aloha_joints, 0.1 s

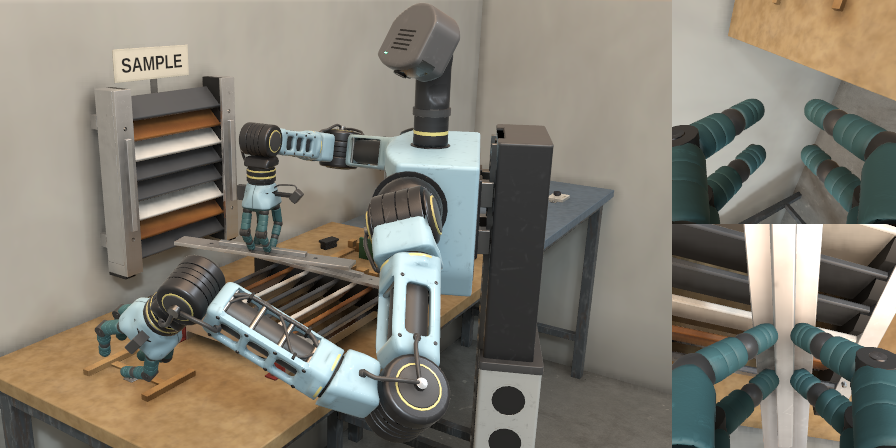R joints 81 44 -72 119 89 -103 -7, 400 -133 191, 1 0 -100, 17 99 0, 7, tips 19 -11 130, 19 12 131, -19 12 131, -19 -11 131. L joints -17 48 38 120 82 -76 -5, 458 385 190, 64 -40 -65, -71 -1 -70, 26, tips 19 21 131, 19 -21 131, -19 -21 131, -19 21 131. Torso joints 701. Base. Camera -21 1311 694, 17 -94 -29, -98 -18 1
[-0.300, 0.837, 0.657, 2.086, 1.434, -1.320, -0.091, 0.23, 0.019, 0.021, 0.131, 0.019, -0.021, 0.131, -0.019, -0.021, 0.131, -0.019, 0.021, 0.131, 1.411, 0.776, -1.260, 2.075, 1.555, -1.799, -0.123, 0.06, 0.019, -0.011, 0.130, 0.019, 0.012, 0.131, -0.019, 0.012, 0.131, -0.019, -0.011, 0.131, 0.701, 0.000, 0.000, 0.000]

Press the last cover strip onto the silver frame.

[-0.298, 0.839, 0.662, 2.087, 1.438, -1.325, -0.089, 0.23, 0.019, 0.021, 0.132, 0.019, -0.021, 0.131, -0.019, -0.021, 0.131, -0.019, 0.021, 0.131, 1.412, 0.523, -1.343, 1.902, 1.481, -1.755, 0.102, 0.00, 0.019, 0.012, 0.117, 0.019, -0.024, 0.106, -0.019, -0.023, 0.106, -0.019, 0.023, 0.107, 0.699, 0.000, 0.000, 0.000]
